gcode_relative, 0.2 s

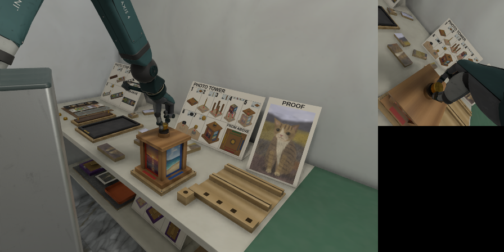R 311 -428 209, -2 1 -100, 50 -87 -2, 13, tips 12 27 125, 18 64 125, 7 44 70. Base. Camera -406 -129 535, 80 -45 -39, -47 -88 5

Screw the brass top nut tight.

G91 G1 X0.0 Y0.0 Z0.0 A0.0 B0.0 C0.0 S12.1
M100 (thumb) -1.8 -14.2 2.8
M100 (index) -2.1 13.3 3.1
